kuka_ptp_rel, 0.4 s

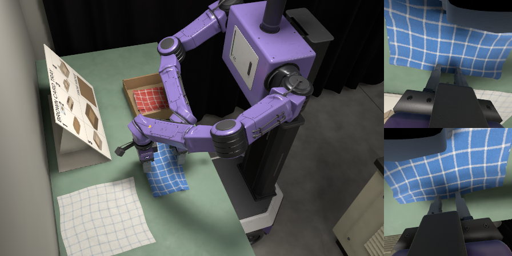R joints 66 -3 89 81 -83 -105 119, 398 131 23, 4 0 -100, -2 -100 0, 35. L joints 93 28 61 85 -61 -77 -105, 527 130 23, -4 1 -100, 2 100 1, 35. Torso joints 763. Base. Camera 704 939 1185, -26 -60 -75, -94 33 7

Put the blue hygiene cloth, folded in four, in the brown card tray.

R: PTP_REL {A1 -0.37, A2 -0.04, A3 -0.30, A4 -0.61, A5 -0.63, A6 0.75, A7 -0.71}
L: PTP_REL {A1 -0.49, A2 -0.34, A3 -0.20, A4 -0.30, A5 -0.44, A6 0.56, A7 -0.03}
